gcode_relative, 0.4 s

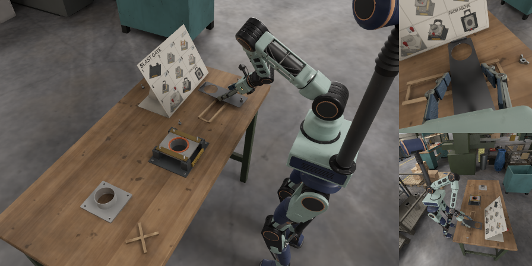R 530 -240 39, 72 -8 -69, -11 -99 0, 90. Base. Camera 6 1011 1140, 33 -61 -72, -88 -47 -1

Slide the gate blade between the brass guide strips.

G91 G1 X8.5 Y80.3 Z24.4 A0.3 B-0.2 C1.3 S80.8
